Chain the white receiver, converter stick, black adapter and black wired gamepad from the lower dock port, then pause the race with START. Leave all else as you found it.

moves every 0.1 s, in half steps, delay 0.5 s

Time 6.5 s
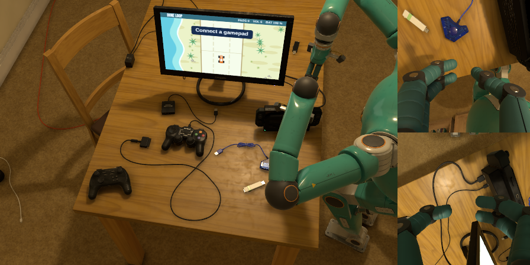C556 R579790504500600500451500413031t500475629i512523631m488523631e618741571 L556792439500600500549500587020t500519645i512482647m488482647e535760377

B501504506
hold
hold
hold
hold
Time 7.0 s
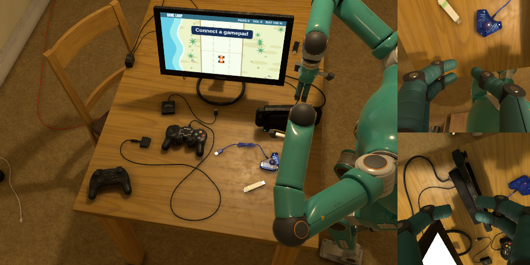C556 R568790485500600500460500408031t500475629i512523631m488523631e597741554 L551792418500600500539500592020t500519645i512482647m488482647e538760352

hold
hold
R489494483500520500500 L486500493502496498500
R476488463500540500500 L469502485506492496500
R464486444500556500500 L455504476510490494500
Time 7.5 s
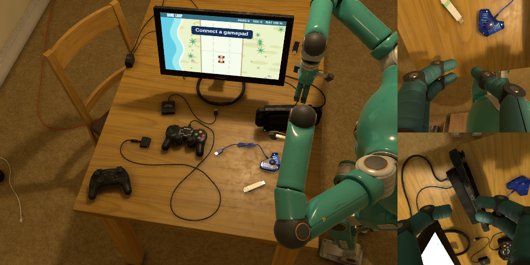C556 R567790484500600500461500408031t500475629i512523631m488523631e595741553 L551792418500600500539500592020t500519645i512482647m488482647e538760350

R457488436500568500500 L449504474512488495500
R455494434500574500500e469474431 L445504474510486494500
R455502432500576502500e473476429 L445504474510486494500
R455512432500576502500e473484429 L445506474512486495500
R455520432500574502500e473492427 L445504474512486495500
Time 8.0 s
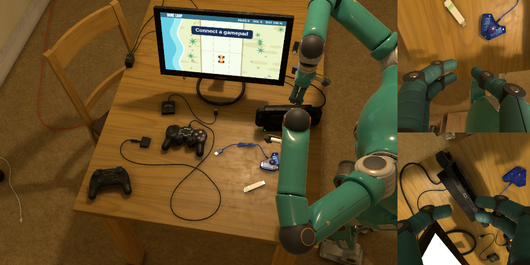C556 R564788479500600500443500418031t500475629i512523631m488523631e593739549 L547792416502600503535496594020t500520645i512482647m488482647e541760346

R453528434500574502500e475498427 L445504474512486495500
R453538434498574502500e477504427 L445506476512486495500
R455546434498574502500 L445504474510486494500
R457552436500572502500 L447504474510488494500
R459556438500568502500 L447506476512488495500
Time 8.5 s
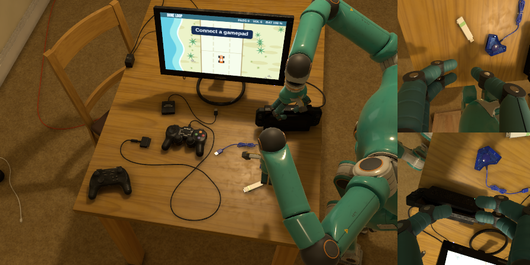C556 R553788462500600501405500468031t500475629i512523631m488523631e584734530 L533793410507599514523485596020t500520645i512482647m488482647e553757335

R461562440498564502500 L447506476512486493500
R462566444498562500500 L445504474510486492500
R464570446500560500500e489542425 L445504474510486494500
R464572448500558502500 L447506476510486494500
R468570451500554502500 L449506476510486494500
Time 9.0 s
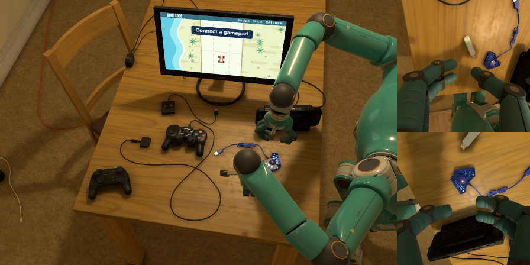C556 R539801442500600501410500543031t500475629i512523631m488523631e577736508 L517794402510596527509472596020t500520645i512482647m488482647e557755331

R474558461500542502500 L459506480508488496500
R481540473500528502500 L471504487506492498500
R491520488498516502500 L484500493504496498500
hold
R500500500
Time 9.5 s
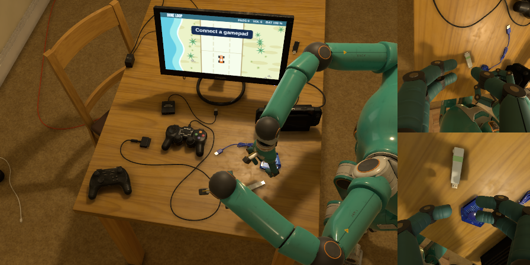C556 R530818428501600501444500583031t500475629i512523631m488523631e573748488 L503794396512592538495462593020t500520645i512482647m488482647e555758332

hold
R500502498
R496514496500498500500
R492530494500496500500
R492542492
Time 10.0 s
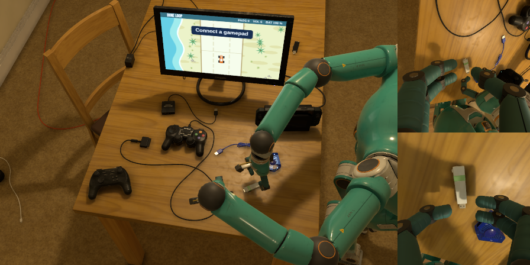C556 R526827422500600500465500594031t500475629i512523631m488523631e573757479 L496795393512589544488458590020t500520645i512482647m488482647e553761334

R492544492500498500500
R494536494
R498524498
R500514500
R500510500
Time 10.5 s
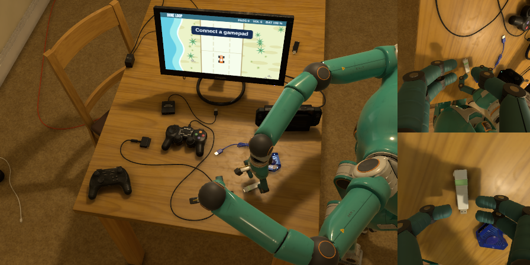C556 R525831421500600500464500593031t500475629i512523631m488523631e573760477 L496795393512589543488458590020t500520645i512482647m488482647e553760334

R500508500
hold
hold
R500504500m500500501
R500500500t500503501i500497501m500497501
